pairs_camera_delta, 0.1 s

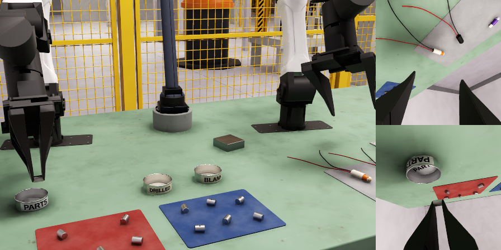R -234 75 661, 27 89 -38, 91 -11 39, 13. L 314 -35 808, 1 98 -22, 81 -14 -57, 75. Camera 337, 0 -95 -31

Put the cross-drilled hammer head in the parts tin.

R: position x=-14 y=+8 z=+14 rotation rx=+1.6 ry=+1.3 rz=+0.8 grip=-10
